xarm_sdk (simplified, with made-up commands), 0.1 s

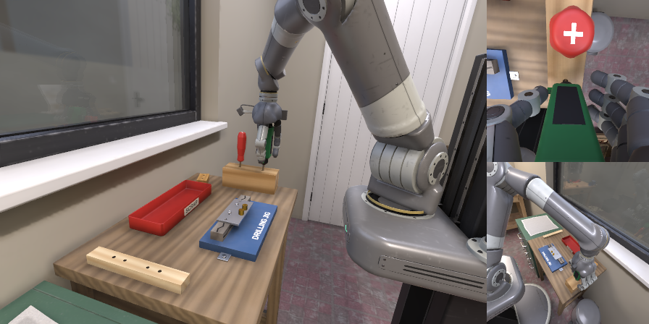R 426 -194 981, 0 -3 -100, 2 -100 3, 62, tips 0 -42 175, 30 42 178, 0 43 178, -30 42 178. Camera 242 616 1200, 29 -91 -29, -95 -32 5
arm.set_servo_cartesian([425.7, -194.1, 980.8, 178.5, 0.0, 1.0])
arm.set_gripper_position(345)
arm.move_thumb(0.0, -42.2, 175.3)
arm.move_index(30.3, 41.8, 178.4)
arm.move_middle(0.0, 42.9, 178.4)
arm.move_ring(-30.3, 41.6, 178.1)

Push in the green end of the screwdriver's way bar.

arm.set_servo_cartesian([425.8, -200.7, 980.8, 173.9, -0.1, 1.0])
arm.set_gripper_position(337)
arm.move_thumb(0.0, -41.7, 175.2)
arm.move_index(30.3, 40.8, 178.6)
arm.move_middle(0.0, 41.2, 178.6)
arm.move_ring(-30.3, 41.5, 178.2)
